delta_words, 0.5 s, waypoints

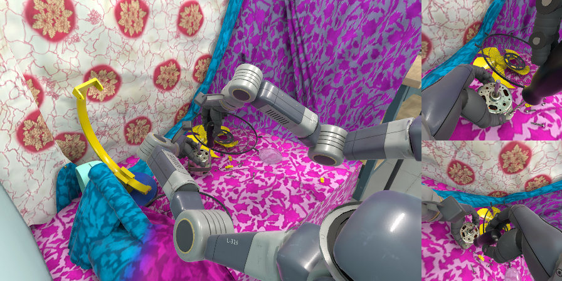R -5 484 718, -9 100 4, -44 -7 89, 23, tips 15 26 124, 24 64 126, 6 64 125, -9 40 58, -21 40 53. L -52 614 754, 62 76 18, 28 0 -96, 68, tips 15 -6 125, 23 -88 125, 6 -89 126, -11 -43 56, -22 -42 51. Camera 675, -1 59 81, 100 2 0

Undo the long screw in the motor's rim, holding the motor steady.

R left 11 away 6 tipaway 1 ccw 62 tipright 6 close 15t501510498i499495498m500496499r499502498l500500499 L right 0 tipaway 0 close 15t502457491i499520499m500523495r500500500l501501501
